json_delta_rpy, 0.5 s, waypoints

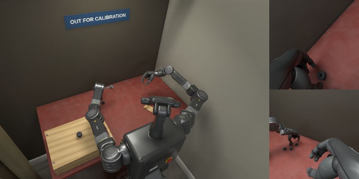R 523 -295 1091, -10 64 -76, 96 25 9, 22, tips 15 28 125, 24 66 125, 6 66 126, -10 41 66, -21 39 60. L 706 23 900, 0 1 -100, -97 25 0, 28, tips 15 -17 124, 15 -76 125, 6 -44 74, -10 -40 66, -22 -39 60. Base. Camera -318 369 2026, 59 -41 -69, -49 -87 9

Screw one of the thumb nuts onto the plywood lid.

{"right": {"position": {"x": 0.1, "y": -0.1, "z": -0.1}, "thumb": {"thumb_x": -0.1, "thumb_y": -0.3, "thumb_z": -0.8}, "index": {"index_x": 0.0, "index_y": -0.1, "index_z": 0.0}, "middle": {"middle_x": 0.1, "middle_y": 0.1, "middle_z": -0.6}, "ring": {"ring_x": -0.1, "ring_y": -0.2, "ring_z": -0.7}, "little": {"little_x": 0.5, "little_y": 0.2, "little_z": -0.9}}, "left": {"position": {"x": 3.1, "y": -0.1, "z": -30.1}, "rotation": {"roll": -0.3, "pitch": 0.1, "yaw": 16.1}, "grip": 0.28, "thumb": {"thumb_x": -0.1, "thumb_y": 0.1, "thumb_z": 0.0}, "middle": {"middle_x": 0.0, "middle_y": -0.1, "middle_z": 0.0}, "ring": {"ring_x": 0.0, "ring_y": 0.0, "ring_z": -0.2}, "little": {"little_x": 0.4, "little_y": -0.1, "little_z": 0.3}}, "base": {"forward": 0.1, "left": -0.1, "turn_left": 0.0}}
